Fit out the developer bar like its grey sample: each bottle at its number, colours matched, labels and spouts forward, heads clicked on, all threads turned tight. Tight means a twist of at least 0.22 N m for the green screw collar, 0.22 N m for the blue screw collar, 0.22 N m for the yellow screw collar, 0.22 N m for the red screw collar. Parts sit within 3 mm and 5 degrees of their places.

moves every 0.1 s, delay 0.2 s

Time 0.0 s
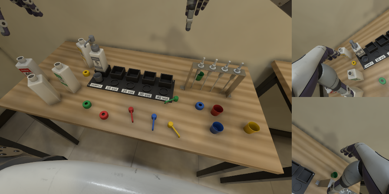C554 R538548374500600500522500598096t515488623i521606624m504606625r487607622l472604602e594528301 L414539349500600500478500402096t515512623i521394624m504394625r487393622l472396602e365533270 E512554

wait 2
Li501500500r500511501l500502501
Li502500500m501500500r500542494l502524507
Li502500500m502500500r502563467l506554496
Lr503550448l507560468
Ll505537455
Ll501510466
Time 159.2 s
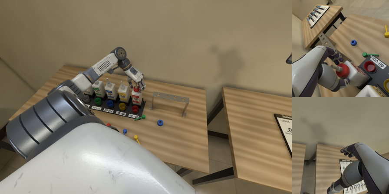C552 R605548334500600500569500572096t515488623i521606624m504606625r487607622l472604602e615528242 L485646386502600499412502548048t517484624i523421626m506422625r490460563l478460556e421598333 E544552

L500470498500499500500l501500502
L502478491500494500500r500500502
L503488483500489500500
L505501473499483500500l500501501e480510474
L507510464499477500500t500501500e479517462
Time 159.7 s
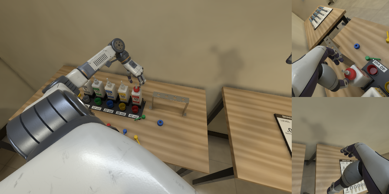C552 R605548334500600500569500572096t515488623i521606624m504606625r487607622l472604602e615528242 L486633384502600499410502544047t515484624i523422626m506422625r490459566l479460559e417593334 E544552

L512519458500472500500
L517525457500468500500i500499500m501499500
L522530459500465500500
L527533462500465500500e509536447
L530535465500465499500m500499500e525544443
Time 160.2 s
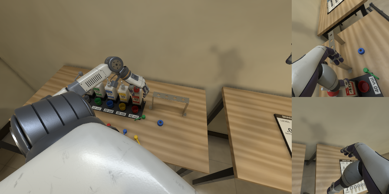C552 R605548334500600500569500572096t515488623i521606624m504606625r487607622l472604602e615529242 L491641365502600500400502500048t515485624i523422626m506422625r490459566l478461560e408602313 E544552

L532536469501466499500t500501500e539546439
L533536473501466500500e552542436
L534535478500466501500e558534441
L531531488500470501500e550522462
L527527498500474501500i500499500e538514484
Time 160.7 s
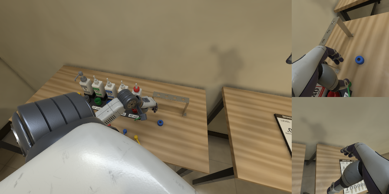C552 R605548334500600500569500572096t515488623i521606624m504606625r487607622l472604602e615528242 L507659347503600501420503440050t515485624i523421626m507421625r490459566l478461560e423624282 E544552

L524525507500478501500e531510500
L522525512500481500500e527508509
L516524509501487500500e515504513
L508522505501494500500e502501514
L501514502e496499510
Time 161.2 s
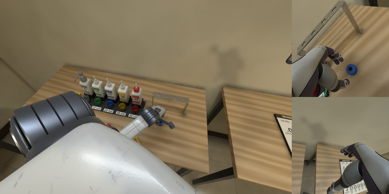C552 R605548334500600500569500572096t515488623i521606624m504606625r487607622l472604602e615528242 L522674346501600501456502410050t515486624i523420626m507421625r490459566l478461560e444632273 E544552

L499505500500499500500e498499504
hold
L500500500
L500501500i500501500
L500507500e496500506
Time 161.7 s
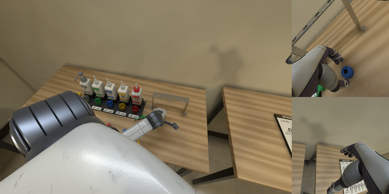C552 R605548334500600500569500572096t515488623i521606624m504606625r487607622l472604602e615528242 L524680347501600502462503408050t515486624i523420626m507421625r490459566l478461560e444632278 E544552

L500514500t500498500i500502500m500502500e493498512
L500516501t500494500i500503500m500503500r500500499l501500499e495498510
L499515501t500498500i500502500m500502500l501500500
L500510500
hold
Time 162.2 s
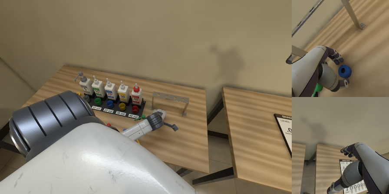C552 R605548334500600500569500572096t515488623i521606624m504606625r487607622l472604602e615528242 L524685347501600502462503408046t515484624i523422626m506422625r490459566l478461560e442632281 E544552

hold
L500500500
Lt500497500i500504500m500503500
Lt500496500i500506500m500505500
Lt500496500i500506500m500505500
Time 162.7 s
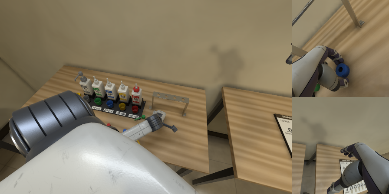C552 R605548334500600500569500572096t515488623i521606624m504606625r487607622l472604602e615528242 L524687347501600502462503408045t515483624i523423626m506423625r490460566l479461560e443632281 E544552

L500500500t500496500i500506500m500505500
Lt500497500i500506500m500505500
Lt499500500i500506499m500505500
Lt500497499i500503499m500501499
Lt501485497i499506498m500505498r500500498l500499498
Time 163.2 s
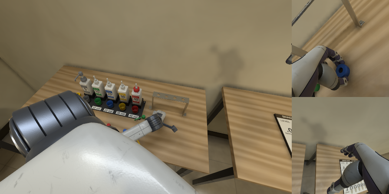C552 R605548334500600500569500572096t515488623i521606624m504606625r487607622l472604602e615529242 L524687347501600502462503408033t515480624i524432626m506430625r490460566l479461560e443632281 E544552

Lt503473493i499510497m499509496r500500497l500500497
Lt503471492i498513496m499512496r500500497l501500497
L500499500t503472492i498515496m499513496r500500497l501499497
L498490500500499500500r500500497l501499498
L495479499500498500500t503472491m500513495r500500497l500500498
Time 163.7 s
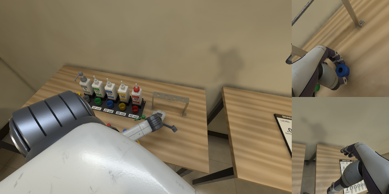C552 R605548334500600500569500572096t515488623i521606624m504606625r487607622l472604602e615528242 L524687347501600502462503408030t515477624i524433625m506431625r490460563l479461557e443632281 E544552

L483471496500492500500r500500497l500500498
L469468493500484501500e485496486
L459468495500478500500r500499497l500499498e480494488
L453470501500475500500e485495485
L450470509500473500500e490496490
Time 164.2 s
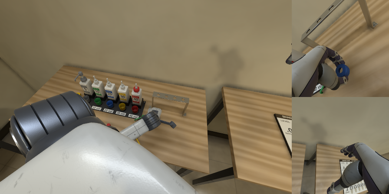C552 R605549334500600500569500572096t515488623i521606624m504606625r487607622l472604602e615528242 L514674345501600503478503403030t515477624i524433626m506432625r490460559l479460553e438631277 E544552

L448468516500470501500r500499499l500499499e492497501
L449467523500470501500e497499509
L450468526500470501500e506502512
L450468529500470501500r499499499e512505516
L451467530500470501500e522507519
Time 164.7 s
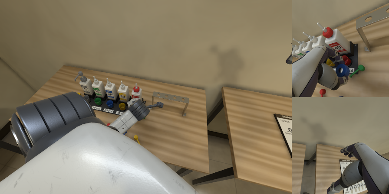C552 R605548334500600500569500572096t515488623i521606624m504606625r487607622l472604602e615528242 L488657353500600503529503404030t515477624i524433626m506432625r490458557l478458551e432629274 E544552

L453468532500471500500
L453468534500470500500
L455469538500470501500e534503544
L457469541500469501500e549501548
L463473543500470501500e552493553
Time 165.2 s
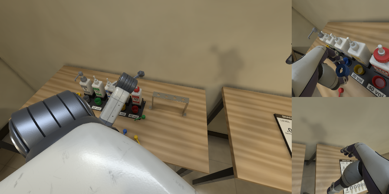C552 R605548334500600500569500572096t515488623i521606624m504606625r487607622l472604602e615528242 L461640370498600502575503434030t515477624i524433626m506432625r489458556l478458551e442631286 E544552

L468475546500472501500e552484558
L475481542500476501500e547479553
L481489535500481501500e538478541
L488500524500488501500e528484524
L494508513500494501500e516493509
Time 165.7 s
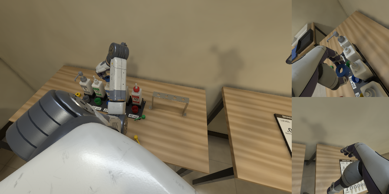C552 R605548334500600500569500572096t515488623i521606624m504606625r487607622l472604602e615528242 L444627391498600500597502478030t515477624i524433626m506432625r489458556l478458551e467626314 E544552

L498509505
L500503501501499500500
hold
L500500501
hold
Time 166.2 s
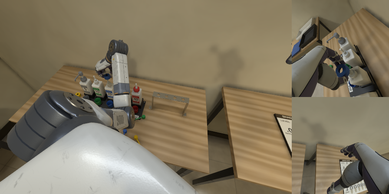C552 R605548334500600500569500572096t515488623i521606624m504606625r487607622l472604602e615528242 L442630396498600500599502487030t515477624i524433626m506432625r489458556l478458551e475622320 E544552

L499504501
L497509501
L498517501
L499524501
L500524500
L500521500
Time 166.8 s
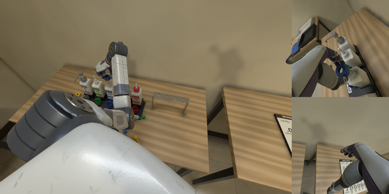C552 R605548334500600500569500572096t515488623i521606624m504606625r487607622l472604602e615528242 L441634397498600500599503487030t515477624i524433626m506432625r489458556l478458551e475623319 E544552

L500517500
L500514500
L500508500
hold
hold
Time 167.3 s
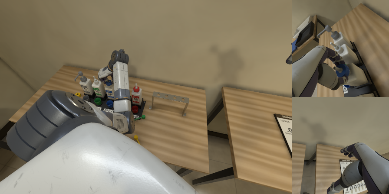C552 R605548334500600500569500572096t515488623i521606624m504606625r487607622l472604602e615528242 L441644397497600500599503487030t515477624i524433626m506432625r489458556l478458551e475625315 E544552

hold
hold
L500501500499524500500
L500502500499548500500e467518466
L501502499500558500500
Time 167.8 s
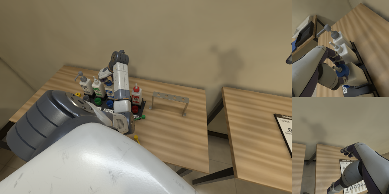C552 R605548334500600500569500572096t515488623i521606624m504606625r487607622l472604602e615528242 L441645397498600501598502483030t515477624i524433626m506432625r489458556l478458551e475625315 E544552

L501501499500560500500
L500501500500560500500e442504472
L501501500500560500500
L501501500500559500500
L500501499500560499500
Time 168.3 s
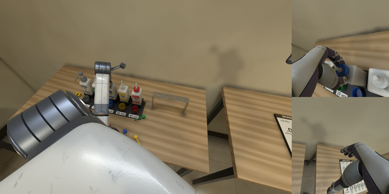C552 R605548334500600500569500572096t515488623i521606624m504606625r487607622l472604602e615528242 L441645397498600501533502406030t516477624i524433626m506432625r489458556l478458551e452631299 E544552

L500501499500559499500e447476509
L500501499500559499500
L500501500500559499500e467470530
L500501500500559499500
L500501500499559499500
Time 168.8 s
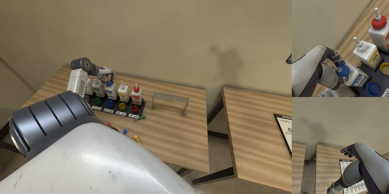C552 R605548334500600500569500572096t515488623i521606624m504606625r487607622l472604602e615528242 L442645396500600501431501428030t516477624i524433626m506432625r489458556l478458551e422620301 E544552

L500501500499559499500
L499501500500558499500
L499500500500554500500
L499500500499534500500
L499500500499513500500
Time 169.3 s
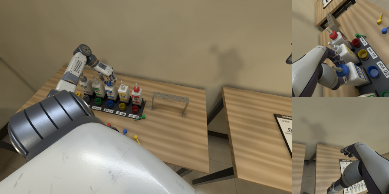C552 R605548334500600500569500572096t515488623i521606624m504606625r487607622l472604602e615528242 L442645396502600500404502527030t516477624i524433626m506432625r489458556l478458551e415601324 E544552

hold
hold
Lt501472491i498515495m500512496
hold
Lt500480495i498511497m500509497
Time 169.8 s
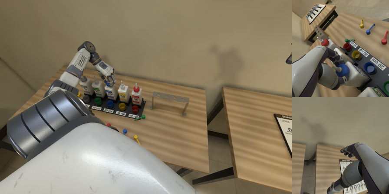C552 R605548334500600500569500572096t515488623i521606624m504606625r487607622l472604602e615528242 L441645396501600499412502547030t516477624i524433626m506432625r489458556l478458551e418596332 E544552

Lt501494499i499503499m500503499
L500500500500499500500t501501500i500498500m500499500
L500500501t501503500i500496500m500497500e497497499
L500500501500494500500t500504500i500494500m500495500r500500501e493498494
L500500501500473500500t500505500i500492500m500493500r501502503l500500503
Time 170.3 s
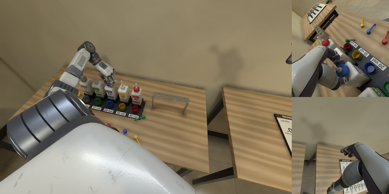C552 R605548334500600500569500572096t515488623i521606624m504606625r487607622l472604602e615528242 L441645396501600499411502546033t516479624i524431626m506430625r489458556l478458551e418596332 E544552

L501500500501452500500t499502500i500495500m500496500r500502506l500501504
L499500499501442500500r500501504l501503504
L499499499501440499500l501502504
L499499500501440499500r500500502l501501504e510536450
L500499500501441500500e522536457
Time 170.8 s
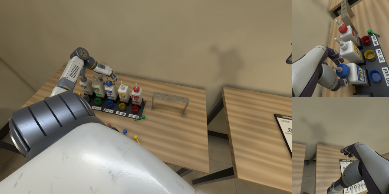C552 R605548334500600500569500572096t515488623i521606624m504606625r487607622l472604602e615528242 L441645396501600500403501476044t515483624i524424626m506424625r490459561l478461556e412604317 E544552

L501500500500441500500r500500502
L501500501501441500500r500500502l500500501e537531475
L501500501501441501500r500500502
L502500500500440501500r500500502
L502500501500441501500
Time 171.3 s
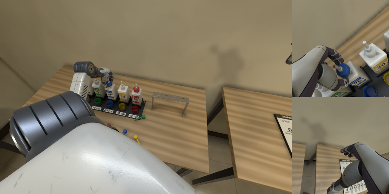C552 R605549334500600500569500572096t515488623i521606624m504606625r487607622l472604602e615528242 L441645396501600502478502403044t515483624i524424626m506424625r490460564l479461559e423622296 E544552

L502500501500441501500
L502500501500440501500
L502500501500440501500t500495500i500506500m500505500
L502500501499441501500
L503500501499447501500t500495500i500506500m500505500e539482541
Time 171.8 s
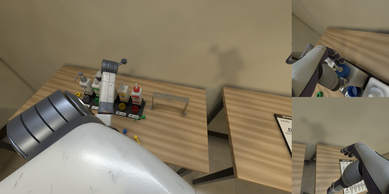C552 R605548334500600500569500572096t515488623i521606624m504606625r487607622l472604602e615528242 L441645396499600502578503437043t515483624i524424626m506424625r490460566l478461559e454630301 E544552

L502499501499468501500t500496500i500505500m500505500
L501499501499495501500t500501500i500501500m500502500
L500500500499525500500t501492499i499504499m500504499r500500499l500500499
L500500499499548500500t502483496i499507498m499506497r500500497l501500497
L500500498500557500500t502477494i499510497m499509497e454514461
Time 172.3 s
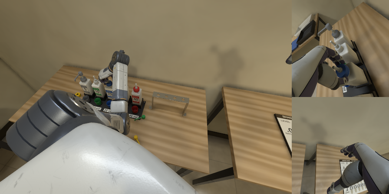C552 R605549334500600500569500572096t515488623i521606624m504606625r487607622l472604602e615528242 L441645397497600501599503485034t515479625i524431626m506430626r490460566l478461559e470625314 E544552

L499500499500559500500t501479494m500509497r500500497l501499497
L499500500500559500500t500479494i499512497m500511497r500500497
L500499500500559499500l500500498
L500499500500559499500i498512497r500500497l500500498
L499500500500559499500
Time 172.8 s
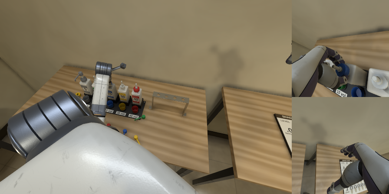C552 R605548334500600500569500572096t515488623i521606624m504606625r487607622l472604602e615529242 L441645396498600502536502407030t516476624i524431625m506431625r490460561l479460555e447630298 E544552

L499500500500559499500r500499497l500499498
L499500500500559499500e457470520
L499500501500558499500
L500500501499559499500r500499498l500499498
L500500501499559499500e490467548
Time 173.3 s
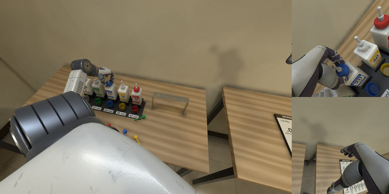C552 R605548334500600500569500572096t515488623i521606624m504606625r487607622l472604602e615528242 L441645396500600502434502425030t516476624i524432625m506431625r490459558l478459552e418618299 E544552

L499500502500558499500
L500500502500559499500
L499499501499554500500
L498499501499532500500
L499499501499511500500t499479494r499499500
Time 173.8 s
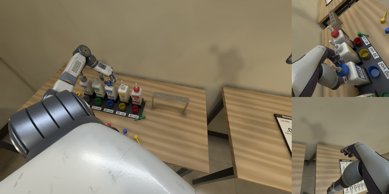C552 R605548334500600500569500572096t515488623i521606624m504606625r487607622l472604602e615528242 L441646397502600500403502523030t516476624i524432625m506431625r490458556l478458551e413600324 E544552

hold
hold
Lt499485496i499508498m500507497
L500500500t500496499i500502499m500502499
L500500500500499500500t500501500i500499500m500499500
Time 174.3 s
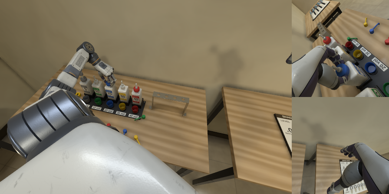C552 R605548334500600500569500572096t515488623i521606624m504606625r487607622l472604602e615528242 L441645397502600499408502540030t515477624i524432625m506431625r490457556l478458551e416595331 E544552

L500500499500495500500t500503500i500496500m500497500
L501500499500475500500t500505500i500494500m500494500r500501500
L500500499501454500500t500505500i500494500m500494500r500500503l500501501
L499499499501444500500t500502500r500501504l501502505e491533448
L499499498500442500500i500499500m501499500r501503505l500501504
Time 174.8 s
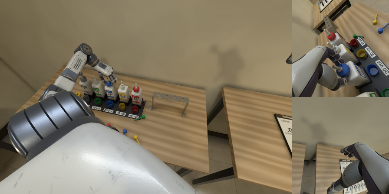C552 R605548334500600500569500572096t515488623i521606624m504606625r487607622l472604602e615528242 L441646396502600499401502515040t515481624i524426625m506426625r490458556l478459551e414597327 E544552

L500500499500442500500r500501506l501501506
L501500500501442500500e513531457
L501500500501442500500r500499503l501501504
L501500500501442500500r500500502l500500502e535531475
L501500501501442501500
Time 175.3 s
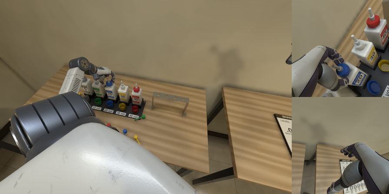C552 R605548334500600500569500572096t515488623i521606624m504606625r487607622l472604602e615528242 L441645396501600502440502420043t515482624i524424625m507424625r490459564l479461558e414614301 E544552

L502500501500441501500
L503500501500441500500
L503500501500442500500
L502501501499442501500
L502501501499442501500t500495500i500504500m500505500
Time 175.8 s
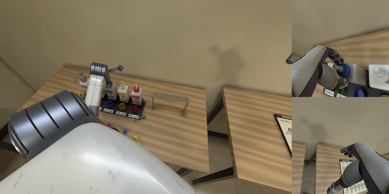C552 R605548334500600500569500572096t515488623i521606624m504606625r487607622l472604602e615528242 L441645396500600503543503410043t515482624i524424625m507424625r490460566l478461560e438628296 E544552

L502500501499442501500
L502499501499445501500i500504500m500505500e542483542
L503499501499466501500t500496500i500504500m500505500
L502500501499493501500t500499500i500504500
L500500500499523500500t501497500i499501500m500501500
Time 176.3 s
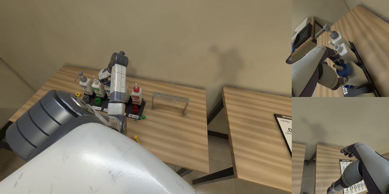C552 R605548334500600500569500572096t515488623i521606624m504606625r487607622l472604602e615528242 L441645396497600501599503489035t515478624i524428625m507429625r490460566l478461560e466627313 E544552

L500500499499546500500t502489498i499504499m500504498r500500498l501500498
L500501499499557500500t502480495i499507498m499507497r500500497e454513462
L500501500499558500500t501479494i499510498m499508497r500500497l501500497
L500500500500559500500t500479494i499512497m500510497r500500497
L500500500500559499500r500500497l501500497
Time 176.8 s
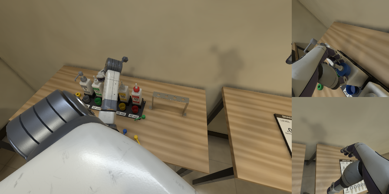C552 R605548334500600500569500572096t515488623i521606624m504606625r487607622l472604602e615528242 L441645397497600501574503432030t516476624i524429625m506432625r490460564l479461558e457630304 E544552

L500500500500559499500r500500497
L500501500500559499500r500500497l500500498
L499501500500559499500r500499497l500500498
L499500500500559499500
L499500501499559499500r500499498l500499498e468467530
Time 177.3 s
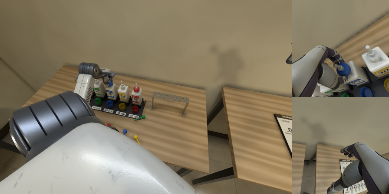C552 R605548334500600500569500572096t515488623i521606624m504606625r487607622l472604602e615528242 L441646396499600502475502403030t515475624i524430625m507432625r490460559l479461554e426624295 E544552

L500501501499559499500
L500501501500560499500
L500501501500558500500m499509497r499499499l500499499
L500501501499558500500
L499500501499554500500
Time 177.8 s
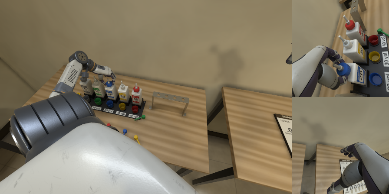C552 R605548334500600500569500572096t515488623i521606624m504606625r487607622l472604602e615528242 L441646396502600501402502479030t515475624i524430625m507432625r490459557l478460552e410606312 E544552

L498500501500534499500
hold
L499499499500502500500
hold
hold
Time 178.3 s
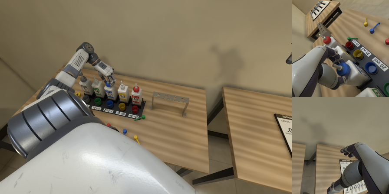C552 R605549334500600500569500572096t515488623i521606624m504606625r487607622l472604602e615528242 L441646396502600499409503540030t515475624i524430625m506432625r490458556l478459551e414594331 E544552

hold
Lt500486496i499508498m500506498r500499500
L501500500500499501500t500496499i500502499m500502499r500499500
Lt500501500i500499500m500499500r500501500
L500500499500495500500t500503500i500496500m500496500r500501500
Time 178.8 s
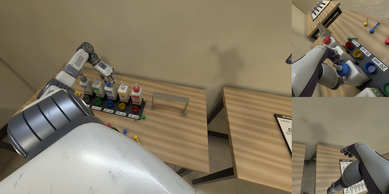C552 R605548334500600500569500572096t515488623i521606624m504606625r487607622l472604602e615528242 L441646396502600499408503540030t515476624i524430625m506432625r490458556l478459551e414594331 E544552

L500500500500475500500t500504500i500495500m500495500e491515477
L501500500501454500500i500496500
L500500498501444500500i500499500
L499499498501442500500i500501500m500498500l500500501
L500499499501442500500t500501500i500501500r500501502l501502502e504531451
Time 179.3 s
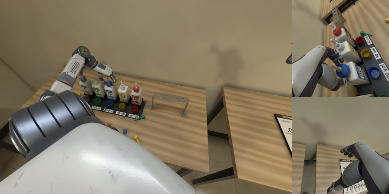C552 R605548334500600500569500572096t515488623i521606624m504606625r487607622l472604602e615528242 L441646396501600500400501494040t514481624i524424625m506426625r490458556l478459551e411600321 E544552

L501499500501442500500r500501506l501502505
L502500501501442500500i500499500l500500504e521530465
L501500500501442500500l500500503
L502500500501442500500t501501500r500500502e545532487
L502500501501442500500r500500502l501500502
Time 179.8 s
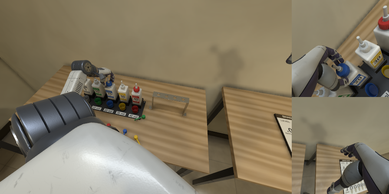C552 R605548334500600500569500572096t515488623i521606624m504606625r487607622l472604602e615528242 L441646396500600502458502409042t514482624i524425625m506425625r490459562l478460556e414615298 E544552

L503500501500441500500r500500502
L502500502500441501500r500500502l500500502
L502501502500441501500r500500502
L502501501499442501500t500495500i500504500m500504500l500501502
L503500501499442501500e551490540
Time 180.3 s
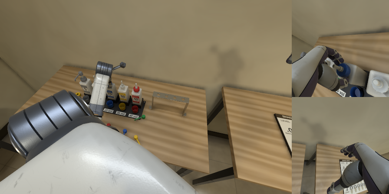C552 R605548334500600500569500572096t515488623i521606624m504606625r487607622l472604602e615528242 L441645396499600503561503421043t515482624i524424625m506425625r490459565l478461558e442629298 E544552

L502499501499446501500m500504500e552484541
L502499501499466501500t500497500i500504500m500504500
L503500501499492500500t500502500m500504500
L501500500499523500500t501498500i499500500m501500500
L500500499499546500500t501490498i499502499m500502499r500500498l501499498
